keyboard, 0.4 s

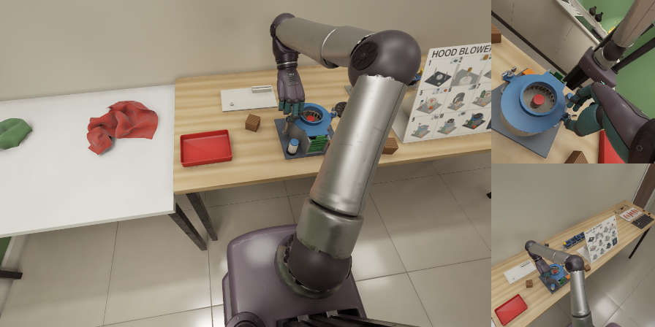R 148 532 512, 1 100 -7, 21 -7 -98, 21, tips 15 29 125, 24 64 125, 6 65 125, -10 41 66, -22 39 60. Base. Camera 646, 0 86 52, 100 0 0

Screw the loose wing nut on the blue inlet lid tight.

> f6 x21 thumb 1 12 -4 index -1 -6 -2 middle 0 -5 -2 ring 0 0 -1 little 1 0 -1
